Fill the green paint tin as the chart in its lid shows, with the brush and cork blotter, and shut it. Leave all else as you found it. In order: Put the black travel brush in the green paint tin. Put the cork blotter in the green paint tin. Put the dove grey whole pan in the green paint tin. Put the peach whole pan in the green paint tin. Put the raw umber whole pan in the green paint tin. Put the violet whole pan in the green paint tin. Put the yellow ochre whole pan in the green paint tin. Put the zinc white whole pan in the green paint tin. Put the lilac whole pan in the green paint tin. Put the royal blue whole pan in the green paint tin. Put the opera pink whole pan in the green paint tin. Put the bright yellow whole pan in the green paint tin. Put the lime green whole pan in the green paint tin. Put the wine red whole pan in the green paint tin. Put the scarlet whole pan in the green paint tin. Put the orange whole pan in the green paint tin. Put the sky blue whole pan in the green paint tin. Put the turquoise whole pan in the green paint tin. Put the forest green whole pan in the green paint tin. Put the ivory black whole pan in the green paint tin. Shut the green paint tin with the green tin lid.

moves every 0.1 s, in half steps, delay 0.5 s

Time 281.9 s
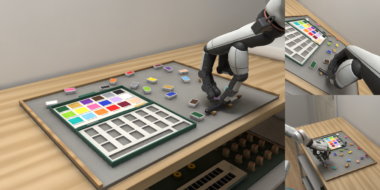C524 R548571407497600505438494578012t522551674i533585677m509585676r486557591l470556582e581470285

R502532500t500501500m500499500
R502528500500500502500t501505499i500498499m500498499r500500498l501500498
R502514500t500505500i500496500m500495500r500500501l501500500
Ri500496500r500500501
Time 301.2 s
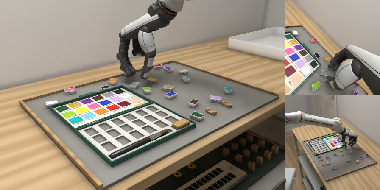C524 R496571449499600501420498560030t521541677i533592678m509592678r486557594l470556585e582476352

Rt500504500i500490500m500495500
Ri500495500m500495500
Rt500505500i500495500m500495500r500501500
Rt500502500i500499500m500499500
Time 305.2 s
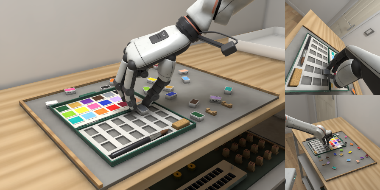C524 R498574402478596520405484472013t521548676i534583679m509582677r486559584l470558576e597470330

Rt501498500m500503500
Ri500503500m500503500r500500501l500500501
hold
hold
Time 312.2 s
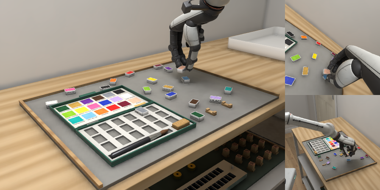C524 R533567454506599510446495584014t521548676i534584678m509583677r486559584l469558576e596470335

R481498423504454500500
R483498421504454500500
R483500417506452499500
R480504413506448501500
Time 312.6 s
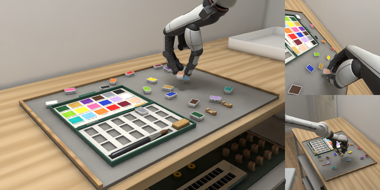C524 R529566439506598516422494563014t521548676i534584678m509583677r486559584l469558576e601469326

R480506409506444501500
R480508409506444501500
R480510413504448504500
R486512431502458504500
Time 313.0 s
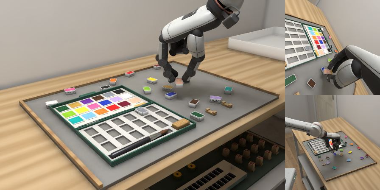C524 R524565423502597524406494533014t521548676i534584678m509583677r486559584l469558576e605470318

R490516453500470502500
R496514474498484502500
hold
hold
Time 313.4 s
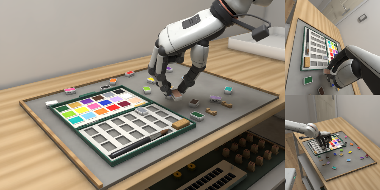C524 R519566404491595530400493493014t521548676i534584678m509583677r486559584l469558576e610471311

hold
hold
R500516502496500496500
R498528502492500495500
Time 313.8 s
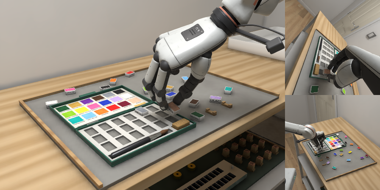C524 R516569394484594530404492471014t521548676i534584678m509583677r486559584l469558576e611471310

R498522500
R500508496
R501500494
R504500496t500502500
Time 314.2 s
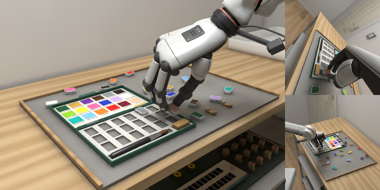C524 R516569393483594529405491470014t521548676i534584678m509583677r486559584l469558576e611471311

Rt500501500i500499500
R502502500t500499500i500501500m500501500
Ri500502500m500502500
Rt501499500
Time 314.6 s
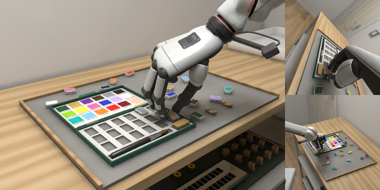C524 R515574393485596525405493471014t521548676i534584678m509583677r486559584l469558576e608470314

hold
R502498498
R502492498t500499500
R502486500i500501500m500501500r500500501l500500501
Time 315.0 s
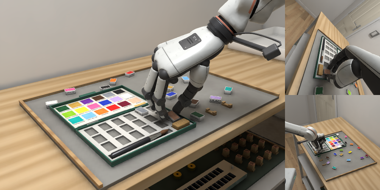C524 R516574393485596525405493471015t521548676i534584678m509583677r486559584l469558576e609470314

R500478502i500502500r500500503l501498503
R500474500m500502501r500501505l501498504
R502482500i500501500r500501505l501498505
R502494500r500500503l500499505
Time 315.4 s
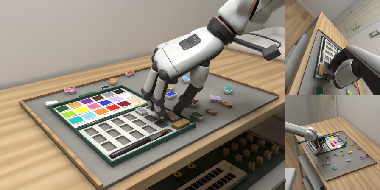C524 R516574392485596525405493471017t521547676i534586678m509585677r486559584l469558576e609470314

Rr500499502l500500503
Rr500499502l500500502
R502498502500502500500t500496501i500502500m500503500
R504490504500506500500t500495501i500504500m500505500r500499502
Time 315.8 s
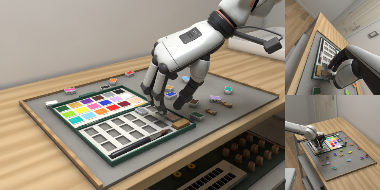C524 R515570392485596525405493471020t521546676i534588678m509586677r486559587l470556579e610471312

R507484509498512500500t500495500i500504500
R516482519494526499500
R523484528490538497500r500499501
R527488534490546497500
